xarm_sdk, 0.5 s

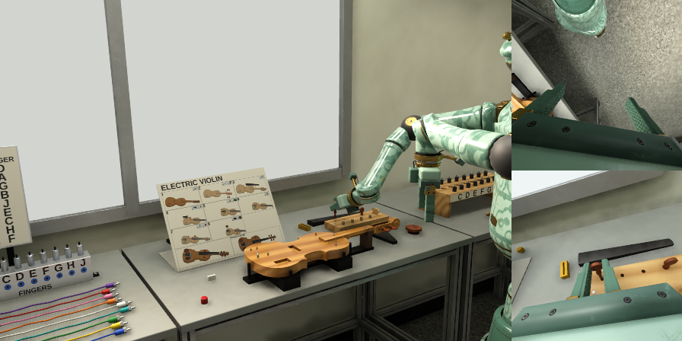R 629 -347 89, 56 -66 -50, -77 -64 0, 20. L 380 220 270, 0 0 -100, 0 100 0, 110. Base. Camera 576 1511 684, 19 -95 -23, -98 -19 -3
right.set_servo_cartesian([628.5, -347.5, 89.3, -179.6, -59.9, -50.4])
right.set_gripper_position(157)
left.set_servo_cartesian([380.3, 220.5, 269.6, -180.0, 0.0, -179.9])
left.set_gripper_position(850)
base.move(0.0, 0.0, 0.0)

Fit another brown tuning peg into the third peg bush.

right.set_servo_cartesian([592.2, -327.8, 120.8, -180.3, -36.2, -50.2])
right.set_gripper_position(3)
left.set_servo_cartesian([380.2, 220.4, 269.4, -180.0, 0.0, -180.0])
base.move(0.0, 0.1, 0.0)
